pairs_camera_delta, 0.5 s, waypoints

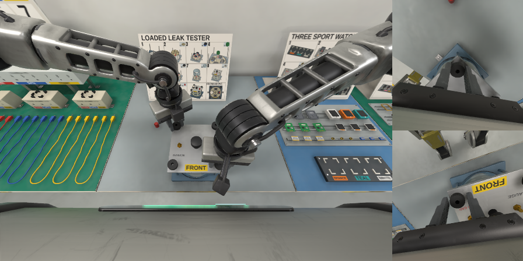R 70 100 387, 0 53 85, -100 -7 4, 39. L -70 -19 460, 0 53 85, 85 -44 28, 29. Base. Head 0 58. Camera 527, 0 -53 -85

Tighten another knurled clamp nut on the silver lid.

R: position x=+0 y=-1 z=-1 rotation rx=+0.0 ry=-36.2 rz=-57.6 | L: position x=+0 y=+0 z=-1 rotation rx=+0.0 ry=+36.3 rz=+58.0 grip=-11 | base forward=-1 left=+0 turn_left=+0.0 | head pan=+0.1 tilt=+0.0
